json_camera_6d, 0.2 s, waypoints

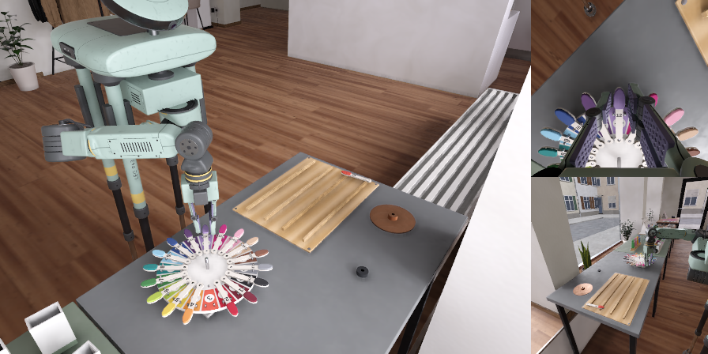R -156 124 955, 1 84 55, 99 -10 14, 24. Base. Camera 690, -1 -83 -55
{"arm": {"position": [-0.156, 0.124, 0.955], "rotation": [-0.170, -0.539, 0.825, 0.985, -0.098, 0.139], "gripper": 0.024}, "base": [0.000, 0.000, 0.000]}

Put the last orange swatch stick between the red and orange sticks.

{"arm": {"position": [-0.156, 0.119, 0.951], "rotation": [-0.179, -0.545, 0.819, 0.984, -0.105, 0.145], "gripper": 0.024}, "base": [0.000, 0.000, 0.000]}
